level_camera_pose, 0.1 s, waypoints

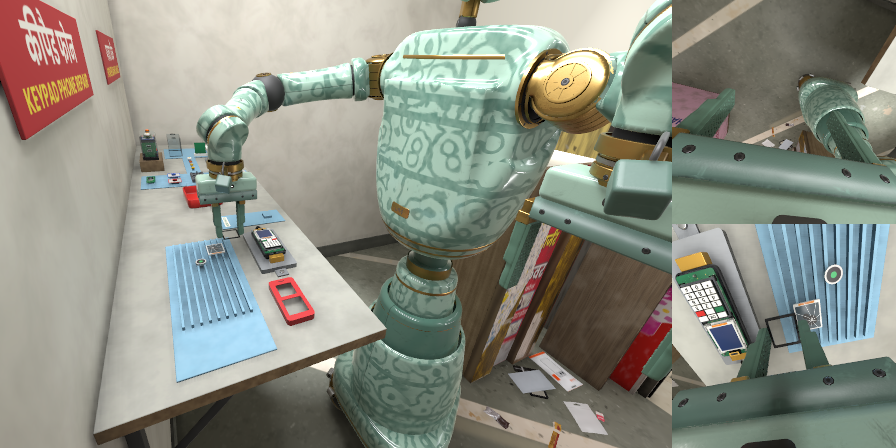R -206 322 607, -1 100 0, -88 -1 -47, 33. L 228 176 220, 0 100 0, -51 0 86, 110. Base. Camera 373, 3 43 90, 100 -8 0
R449580402499600500412499453033 L557544305500600500449500586110 B500500500

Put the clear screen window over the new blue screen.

R462579408499600499412499453031
